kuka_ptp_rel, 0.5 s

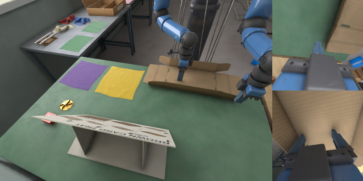R joints -37 -16 109 0 -94 -52, 277 -62 15, -1 0 -100, 100 -1 -1, 93. L joints -2 5 97 0 -104 -89, 455 203 66, -4 0 -100, -100 2 4, 0. Torso joints 751. Base. Camera 911 -94 578, -59 -27 -76, -32 94 -9

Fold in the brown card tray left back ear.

R: GRIP(94.0)
L: PTP_REL {A1 0.31, A2 0.18, A3 -6.00, A4 -0.01, A5 5.82, A6 -0.33}
